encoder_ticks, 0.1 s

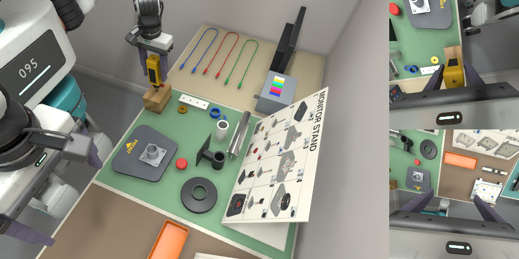R joints 131 45 -98 105 -56 103 -118, 380 -200 358, 0 0 -100, 0 -100 0, 128. L joints 105 88 -99 141 96 -94 -40, 275 319 154, 0 0 -100, -100 6 0, 60. Torso joints 362. Base. Camera 607 -271 770, -16 55 -82, 94 33 4
3541,2561,935,3237,1408,3224,700,128,3248,3045,927,3655,3139,983,1595,60,362,0,0,2048

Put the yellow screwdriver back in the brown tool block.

3541,2561,935,3238,1408,3224,700,128,3248,3044,927,3655,3140,982,1596,60,362,0,0,2048
